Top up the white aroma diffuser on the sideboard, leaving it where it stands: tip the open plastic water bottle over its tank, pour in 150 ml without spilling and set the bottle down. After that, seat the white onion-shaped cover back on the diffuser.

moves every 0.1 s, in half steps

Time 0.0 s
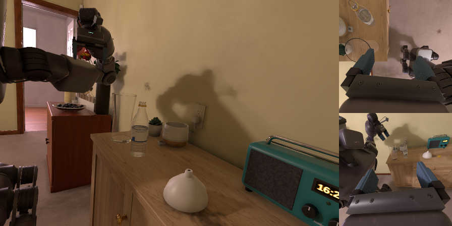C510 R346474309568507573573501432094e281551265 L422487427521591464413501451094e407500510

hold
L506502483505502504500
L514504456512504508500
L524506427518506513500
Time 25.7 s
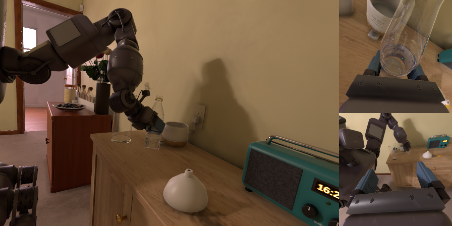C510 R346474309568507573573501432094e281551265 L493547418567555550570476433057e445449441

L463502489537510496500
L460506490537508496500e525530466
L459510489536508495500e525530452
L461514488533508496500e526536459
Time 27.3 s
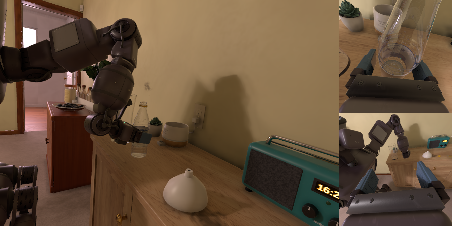C510 R346474309568507573573501432094e281551265 L482555415574531560563500422085e455462425

L476488480
L453478460500502500500
L438468435499510506500
L446468428499516515495
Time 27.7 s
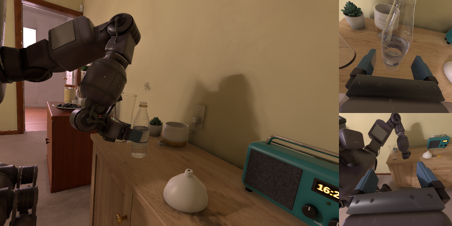C510 R346474309568507573573501432094e281551265 L474551408575532558561501421085e454460420

L483470425499524521500
L523476433497528525500
L549482444496530527500
L555488451498530528500
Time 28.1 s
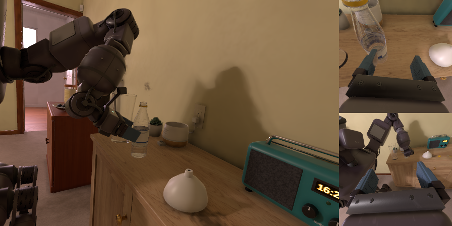C510 R346474309568507573573501432094e281551265 L476546394578546543544509411080e451455424

L553490454498530528495
L550490455496530527500
L549492457496530527495e501514558
L547494458498532528500
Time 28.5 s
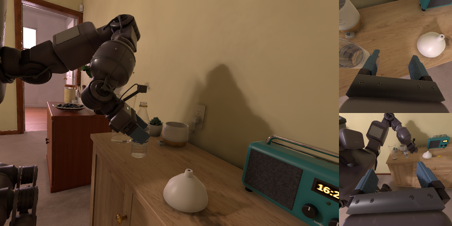C510 R346474309568507573573501432094e281551265 L487543383574563523519514403070e451455435

L546496460498532528495
L544496459496530527500
L545496457496530527495
L545496457498530528500
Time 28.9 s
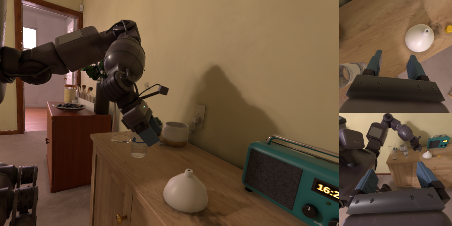C510 R346474309568507573573501432094e281551265 L497542375564577507495513401060e451458442

L547498458498530528495
L548500456498530528500
L551500454498532528495
L553500450498532528500
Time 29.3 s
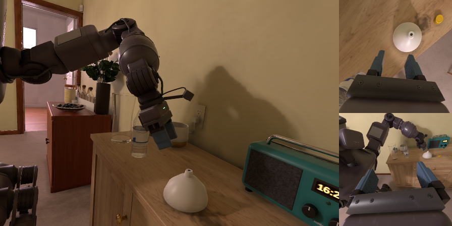C510 R346474309568507573573501432094e281551265 L506542367550587495475509404050e452458437

L556502447496530527496
L559504446497530525500
L548518454498524519500
L533532467498516513500
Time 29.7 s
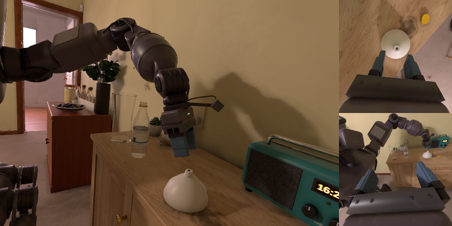C510 R346474309568507573573501432094e281551265 L518544356532594485454501411046e454461425

L516528485
L505510494499502502500
hold
hold
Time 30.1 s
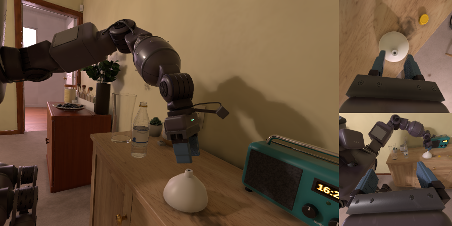C510 R346474309568507573573501432094e281550265 L519546355530594484453500412046e455464421

hold
hold
L499500502
L499502502
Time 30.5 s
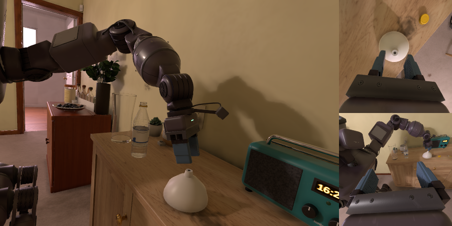C510 R346474309568507573573501432094e281551265 L519546355530594484453500412046e455464421

hold
hold
hold
hold
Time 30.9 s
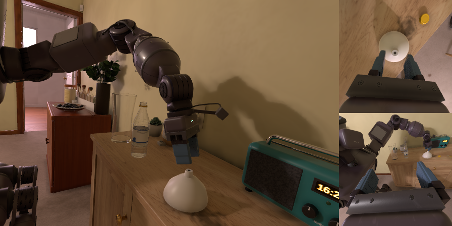C510 R346474309568507573573501432094e281551265 L519547355530594484453500412046e455464421

L510520494500500500496
L517542488500502500493
L514548489
L507536495499500502500
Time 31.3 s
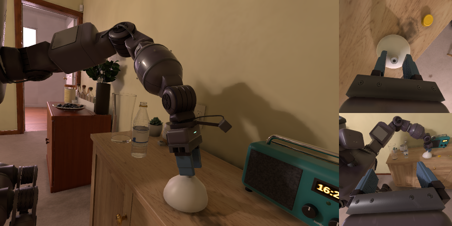C510 R346475309568507573573502432094e281551265 L522554353530594484452500412039e457468417

L501516498
L498506499500500500500
hold
L500500500500500500460
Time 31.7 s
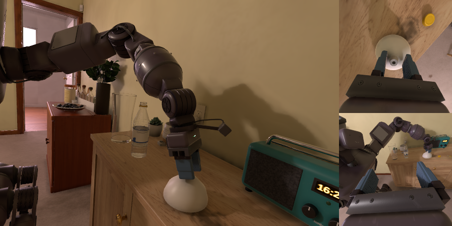C510 R346474309568507573573501432094e281551265 L522556353530594484452500412033e457469415

hold
hold
hold
hold
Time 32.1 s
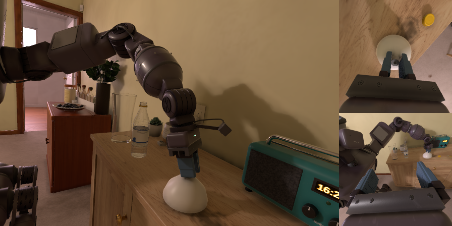C510 R346474309568507573573501432094e281551265 L522556353529594484452500412020e457469415

hold
hold
hold
L500498500
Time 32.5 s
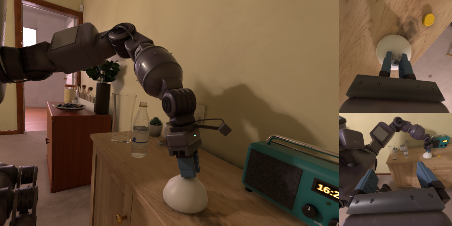C510 R346474309568507573573501432094e281551265 L522555353529594484452500412020e457469415

hold
hold
hold
L498472504503498499500e499492515
